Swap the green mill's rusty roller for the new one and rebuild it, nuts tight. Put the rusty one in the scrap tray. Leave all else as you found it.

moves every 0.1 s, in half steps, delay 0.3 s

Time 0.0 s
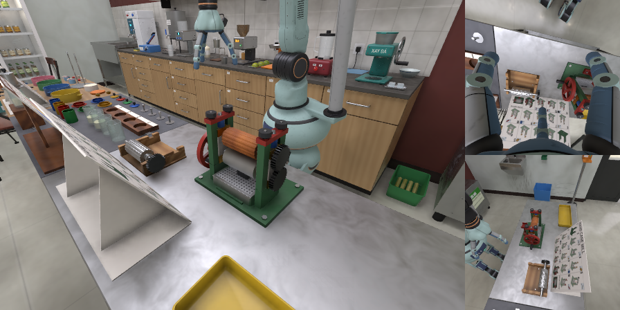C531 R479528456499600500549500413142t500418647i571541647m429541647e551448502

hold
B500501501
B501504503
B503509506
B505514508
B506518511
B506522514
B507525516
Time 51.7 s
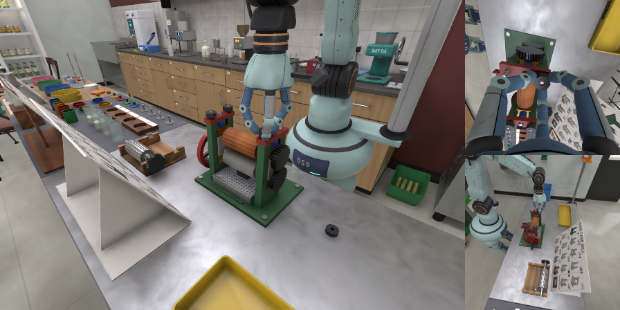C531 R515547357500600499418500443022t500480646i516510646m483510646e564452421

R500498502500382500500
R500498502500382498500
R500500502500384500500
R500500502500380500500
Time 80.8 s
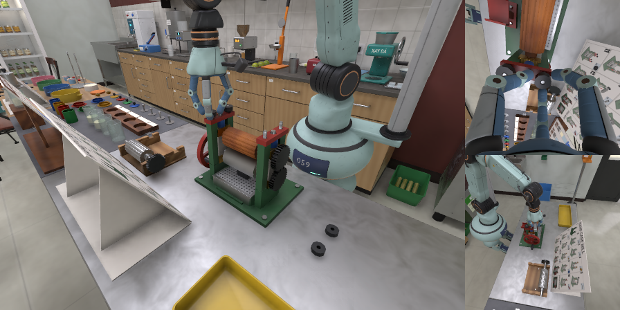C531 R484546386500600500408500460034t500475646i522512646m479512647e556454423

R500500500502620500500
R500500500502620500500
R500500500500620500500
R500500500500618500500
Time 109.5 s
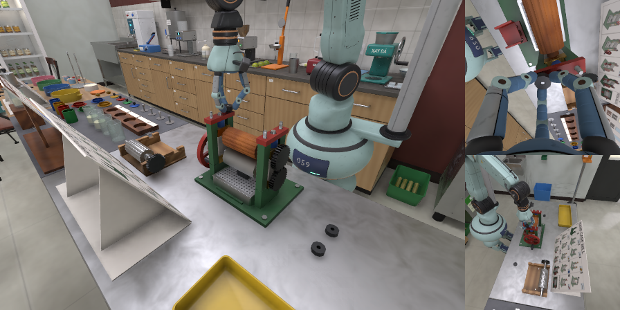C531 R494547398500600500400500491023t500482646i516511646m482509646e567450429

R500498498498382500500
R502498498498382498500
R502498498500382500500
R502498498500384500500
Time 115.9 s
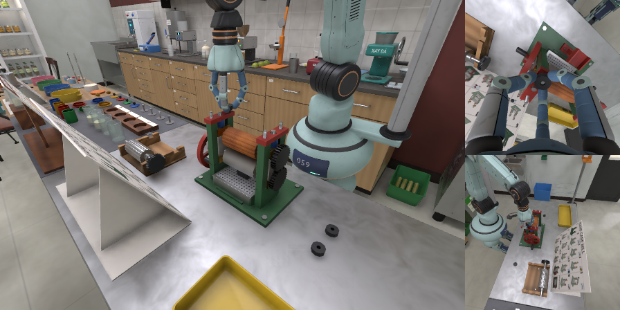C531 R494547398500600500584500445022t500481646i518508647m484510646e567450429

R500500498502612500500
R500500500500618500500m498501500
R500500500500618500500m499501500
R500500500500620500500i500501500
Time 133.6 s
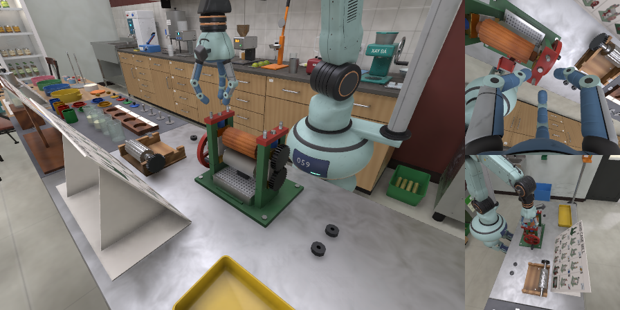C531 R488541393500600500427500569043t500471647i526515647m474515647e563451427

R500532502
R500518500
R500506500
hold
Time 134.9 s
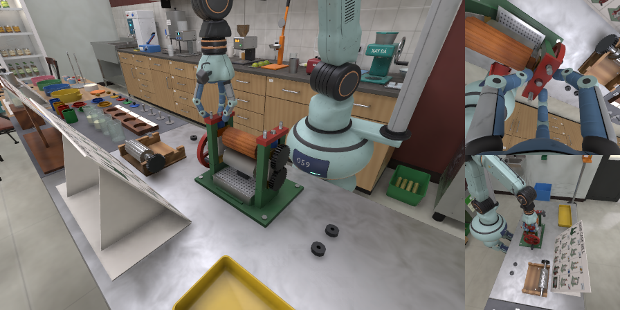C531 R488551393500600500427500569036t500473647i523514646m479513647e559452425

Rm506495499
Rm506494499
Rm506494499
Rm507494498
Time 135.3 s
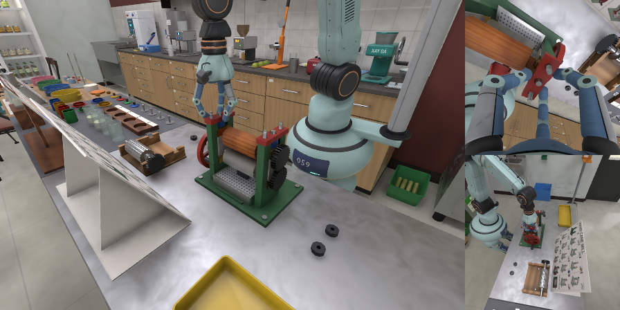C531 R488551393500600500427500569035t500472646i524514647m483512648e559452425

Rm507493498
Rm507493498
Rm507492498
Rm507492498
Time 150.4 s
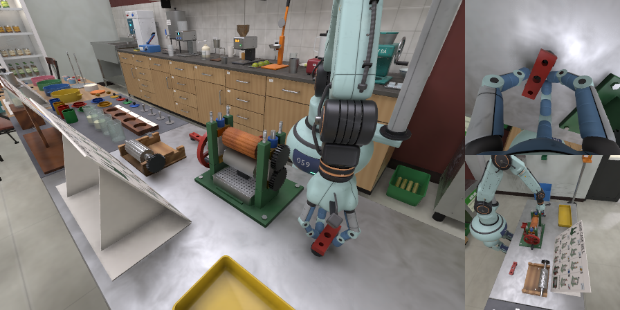C531 R546597333502600493435507575024t500468648i517508644m499509645e559468390

R500484500t500507500m491500501
R500462500t500503500i499501501m499497501
R500434500t500506499i496499500m507494500
R500412500502498500500t500506500i496498500m504497500
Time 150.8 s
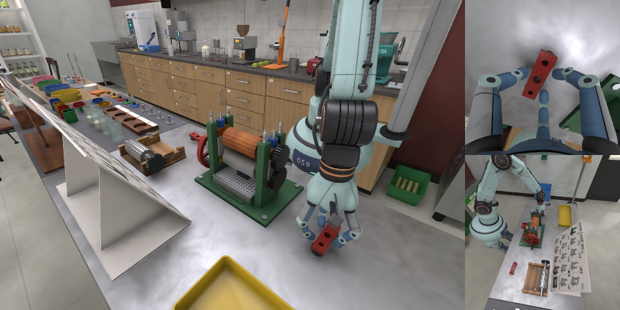C531 R546596333503600493435507575044t500467647i524513646m476516646e559468390

R500396500504496500500i496498500m504498500
R500388500504496502500t500505500i496498500m503498500
R500386500504496502500t500502499i498499499m503499499
R500384500504496500500t500506498i493496497m508496497
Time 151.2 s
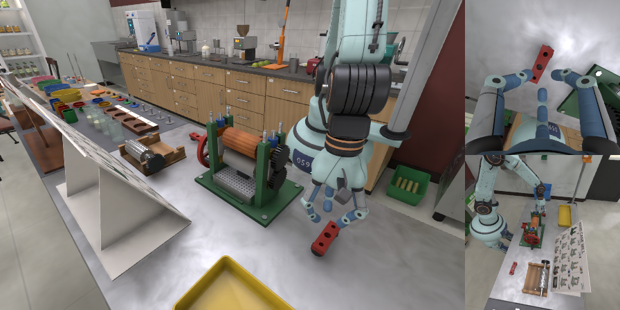C531 R546580333502600494434506575033t500475647i521512646m479512646e562462398

R496388503504496500500t500501500i499499500m501499500
R489392509502496500500t500505499i494496498m506496498
R472412531502496500500t500499501i502501502m497501502
R451442557504496500500
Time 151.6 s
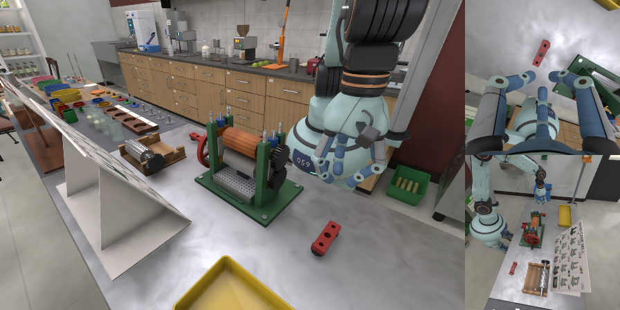C531 R546555333501600496432504573022t500480646i516510645m484509645e566455409

R435472571504496500500t500498501
R426490580504496500500
R426500582504496500500
R430502578504496500500
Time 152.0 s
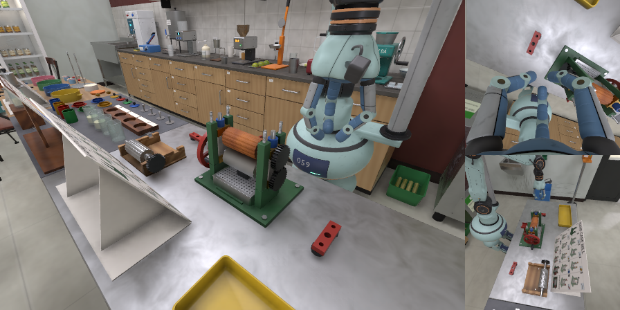C531 R538539342501600497429503571023t500480646i516510646m483509647e568452419

R449506560
R467510536504498502500
R482510518
hold
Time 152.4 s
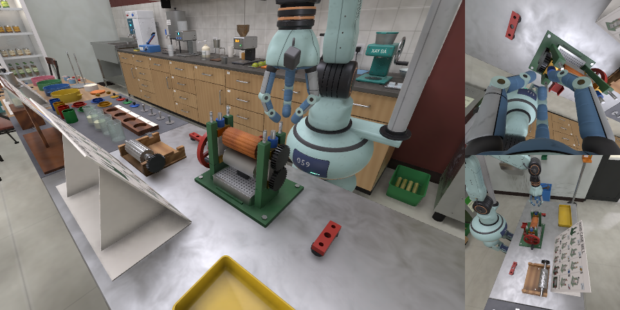C531 R523538359501600499427502569025t500479647i517510647m482510647e570450427

hold
hold
hold
R500522502
R498544504t500505500i495497500m505498500
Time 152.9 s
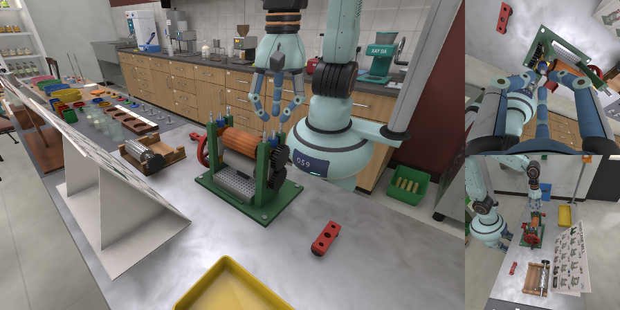C531 R520540362500600500427500568025t500479647i517510647m482510647e570450428

R498550502
R500544500t500505500i495497500m505497500
R502524500t500505500i495497500m505497500
R502508502t500505500i495497500m505497500
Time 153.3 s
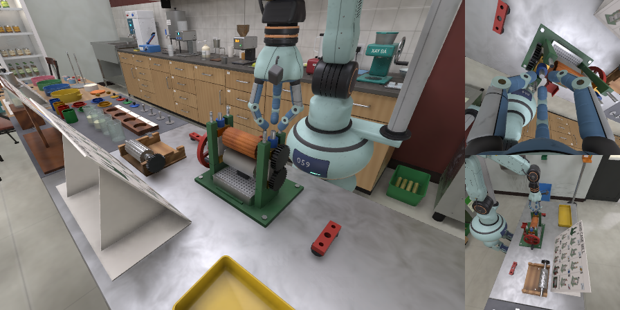C531 R520546363500600500427500568020t500482647i515509647m484509647e569450426

Rt500505500i495497500m505497500
Rt500501499i497499498m503499498
Rt500506497i491495495m508495495
Rt500511494i486492491m514492491
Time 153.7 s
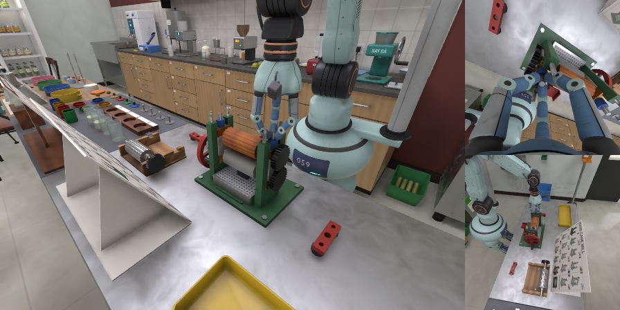C531 R520550363500600500427500568010t500487647i511506648m489506648e567451425

Rt500514493i483490489m517490489
R500496500t500513493
R500482500
R500464500
R500452500
R500446500
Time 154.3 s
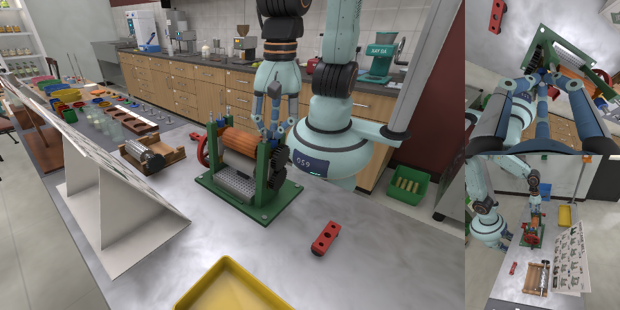C531 R520550363500600500427500568007t500488646i509505647m490505647e568451425

R500446500
R500446500
R500454500
R500466500
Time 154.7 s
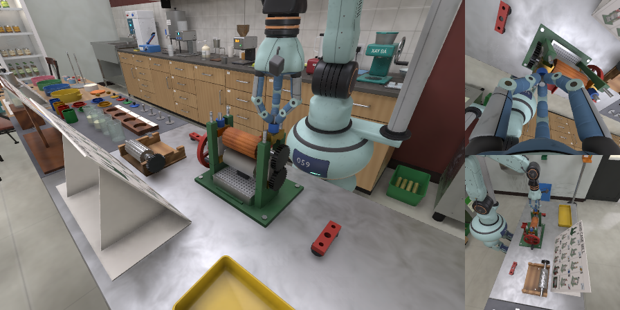C531 R520540363500600500427500568007t500488646i509505647m490506647e570450428

R498480500
hold
R500498500
hold
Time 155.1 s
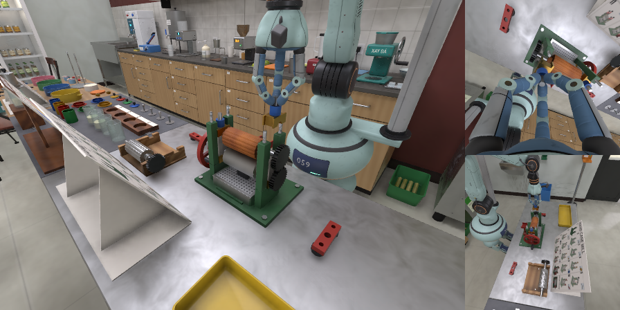C531 R520531363500600500427500568007t500488646i509505647m490506647e571449430

hold
R517494496
R537492490
R567494482
R590498474
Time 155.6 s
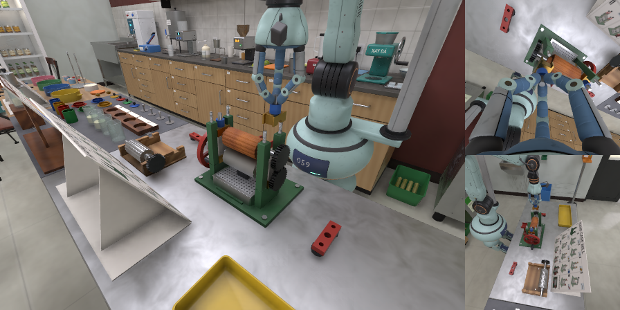C531 R520531363500600500427500568007t500488646i509505647m490506647e571449430

R604498470
R608502469
R608516471
R598536473500500498500
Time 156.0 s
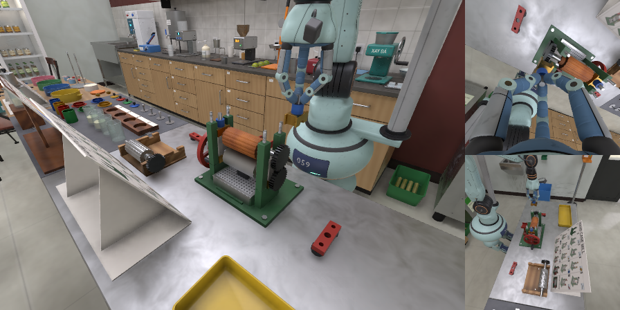C531 R533530359499600500427499568007t500488646i509505647m490506647e573448433

R577566479
R550594486
R523606493
R508612497
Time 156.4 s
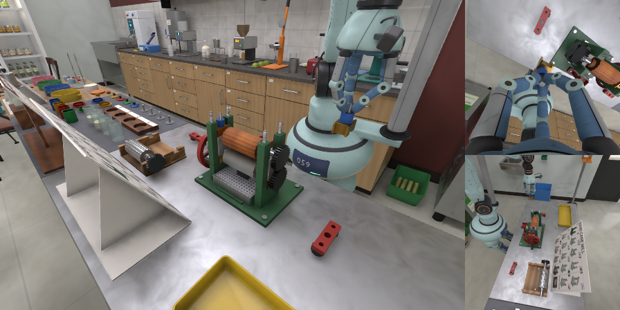C531 R556533353499600500427499568007t500488646i509505647m490506647e573448434

R500616500500502500500
R498614502
R500610500
R500600500
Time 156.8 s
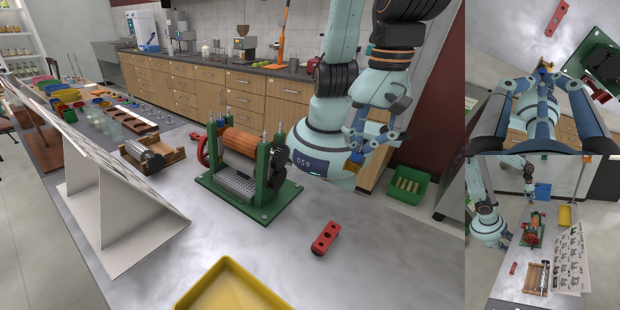C531 R563556350500600501427499568007t500488646i509505647m490506647e571450424

R500576502
R500552502
R500532502
R500522500t500509495i487493492m512493493
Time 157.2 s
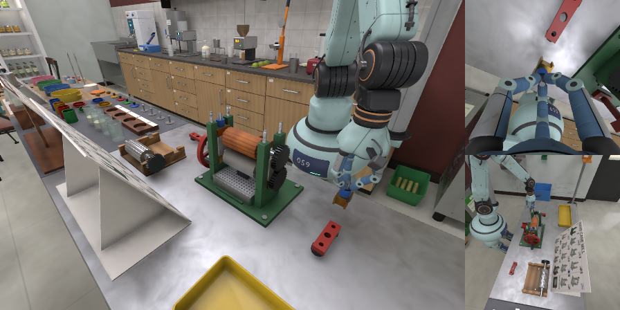C531 R563580350500600502427499569007t500488646i509505647m490506647e569455409

R500514500t500503499i496497498m504497498
R500506500t500499500i501500500m499501500
Rt500497500i503502500m497502500
Rt500495500i504503500m496502500
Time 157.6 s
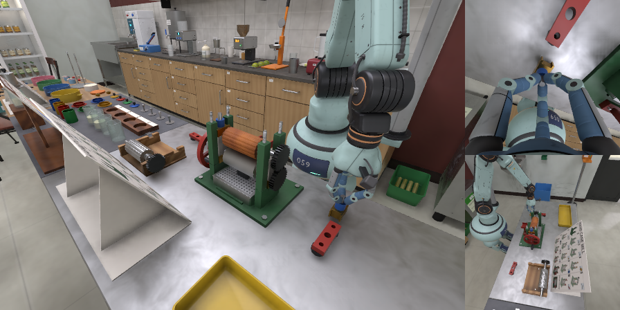C531 R563589351500600501427499569007t500488646i509505647m490506647e567458403

Rt500494500i506504500m495503500
Rt500497500i505503500
Ri503501500
R500484500
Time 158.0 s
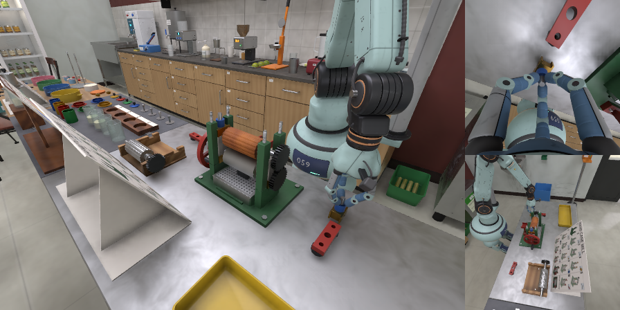C531 R563589351500600501427499569013t500485647i512507647m487507647e567458402

R500462500t500498500i502501500m498501500
R500434500
R500412500i501501500
R500396500
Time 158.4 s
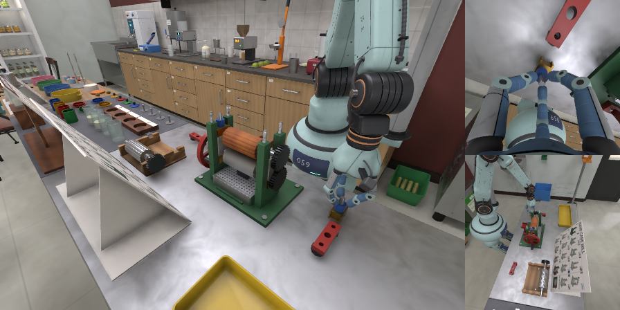C531 R563588351500600501427499569022t500482647i516509647m484509647e568458403

R500392500
R498386500
R496386500
R481396510
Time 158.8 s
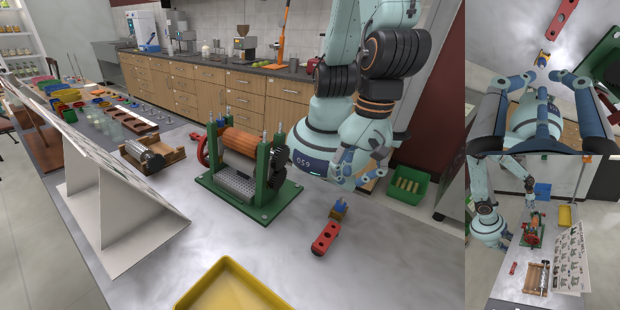C531 R563570351499600500427499569025t500480647i518510647m482510647e570452417

R459416523
R433444536
R412476548
R399494552500500500500
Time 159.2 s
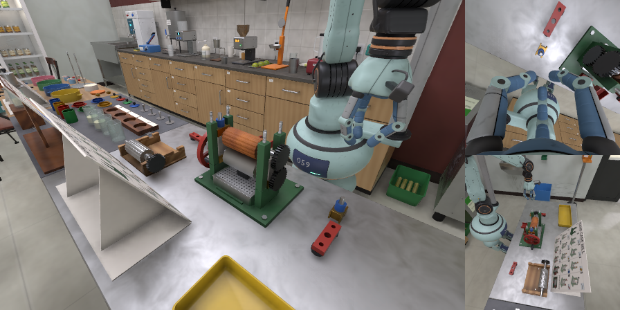C531 R561546352499600500427499569025t500480647i518510647m482510647e572449430

R397500554
R399502556
R399502556
R397502556
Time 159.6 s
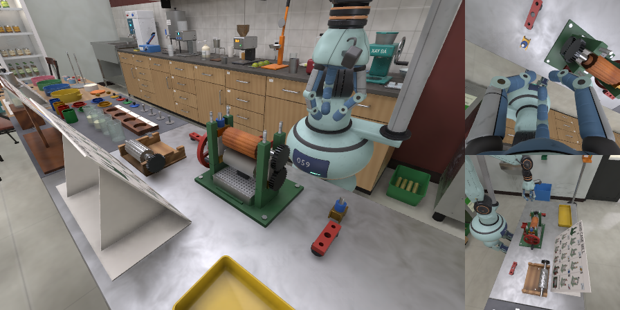C531 R544538361500600500427500569025t500480647i518510647m482510647e575448437

R395502556
R397502554500498502500
R399504554
R401504555
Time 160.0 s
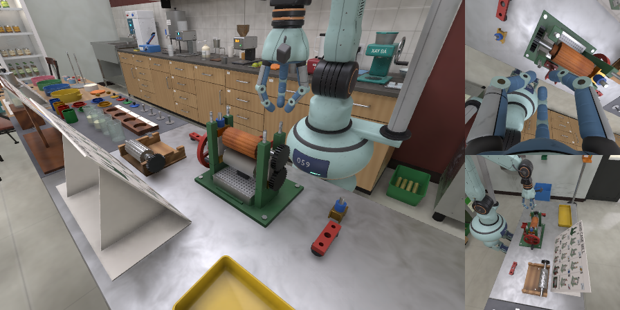C531 R522538374500600500427501569025t500480647i518510647m482510647e576448435

R405502551
R429506540
R457512525
R478510512
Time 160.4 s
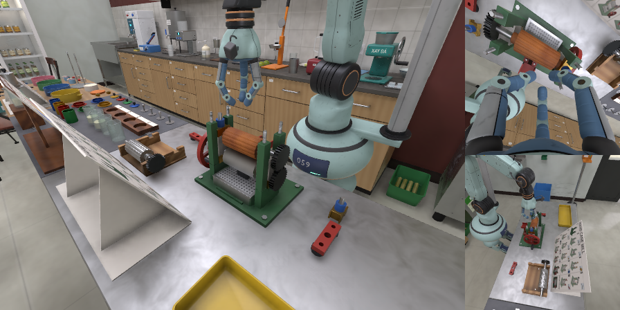C531 R500538386500600499427501568025t500480647i518510647m482510647e570449429

R492506503
hold
R500502500500500500500
hold
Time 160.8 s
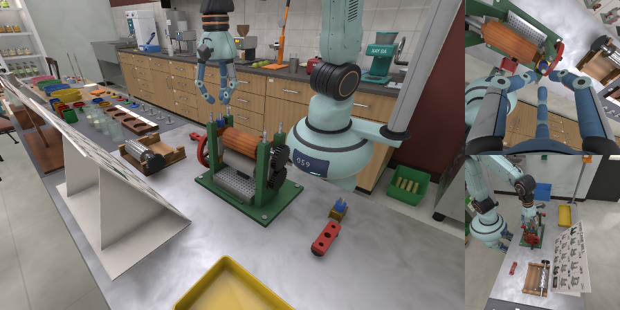C531 R489540392500600499427500568025t500480647i518510647m482510647e564451427

hold
R500522500
R500542500500502500500t500505500i495497500m505497500
R500548500
R500542500t500505500i495497500m505497500
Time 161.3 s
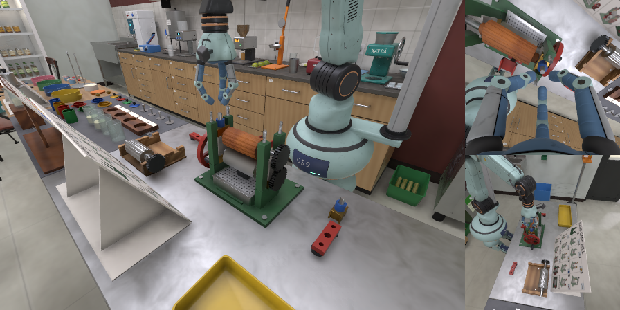C531 R489540392500600500427500568025t500480647i518510647m482510647e564451427

R500524500t500505500i495497500m506497500
Rt500505500i495497500m505497500
Rt500505500i495497499m506497499
Rt500502499i496498498m504498498
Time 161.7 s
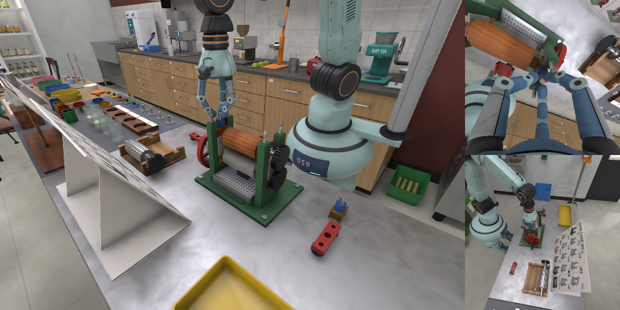C531 R489549392500600500427500569015t500484647i513508647m486508647e561452425

Rt500507496i490494494m510494494
Rt500511493i484491489m516491489
Rt500513493i483490489m517490489
R500496500
R500482500
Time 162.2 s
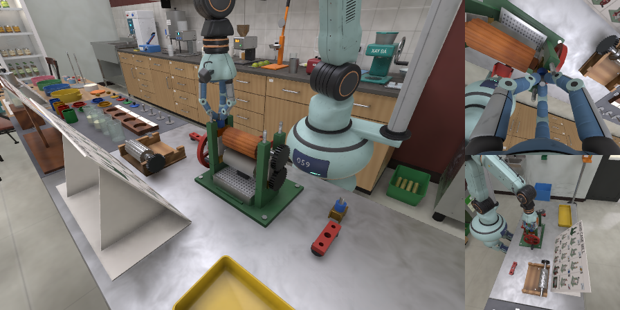C531 R489550392500600500427500569008t500488647i510506647m490506647e560452425

R500464500
R500452500
R500446500
R500446500
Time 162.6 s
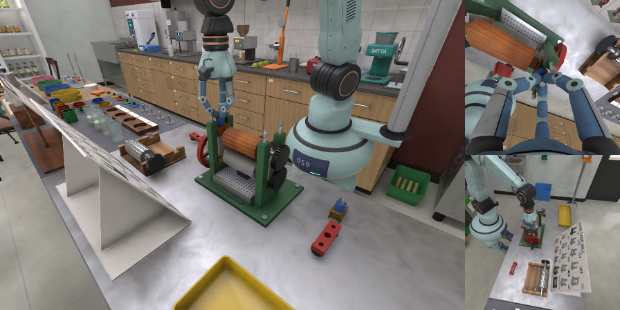C531 R489548392500600500427500569007t500489646i510505647m490505647e561452425

R500446500
R500454500
R500464500
R500480500
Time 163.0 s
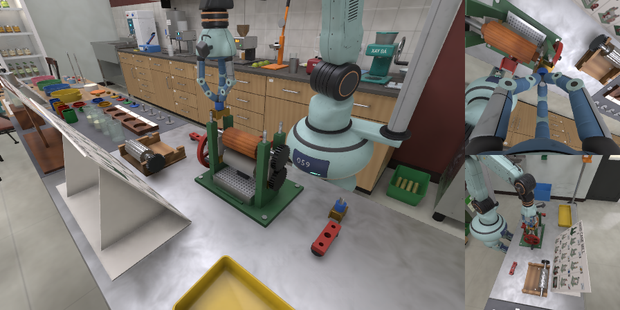C531 R489537392500600499427500569007t500489646i510505647m490505647e564451427

hold
R498498500
hold
R500498500
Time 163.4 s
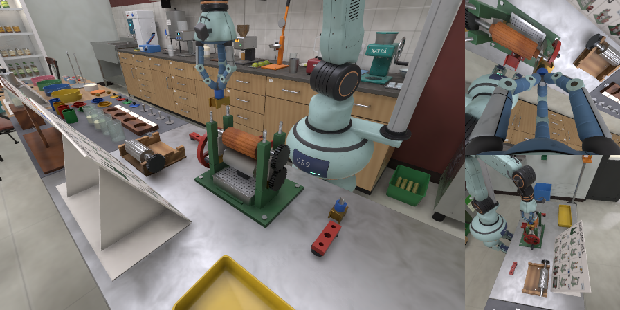C531 R489531392500600500427500569007t500489646i510505647m490505647e566450428

hold
hold
R508496483
R519494462
R532496431502500500500
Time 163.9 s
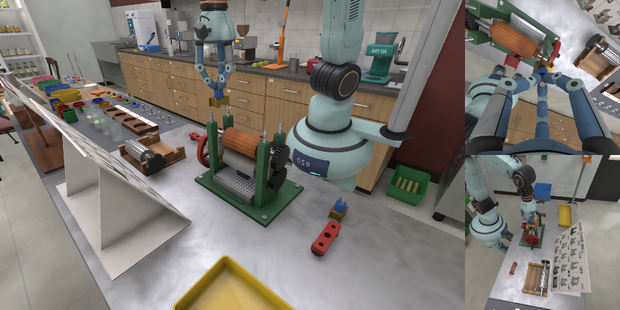C531 R489530392500600500427500569007t500489646i510505647m490505647e566450428

R541498406
R547500393
R549500389
R551500389
